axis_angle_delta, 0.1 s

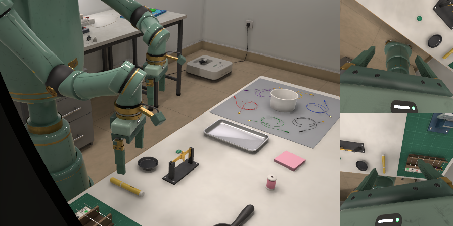R 466 -297 191, 0 0 -100, 0 -100 0, 110. L 396 110 171, 0 0 -100, 0 -100 0, 110. Camera 800 -1061 756, -26 85 -47, 95 30 1

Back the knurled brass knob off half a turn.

right position: 0.0 0.0 -2.0
left position: 0.0 0.1 -2.0
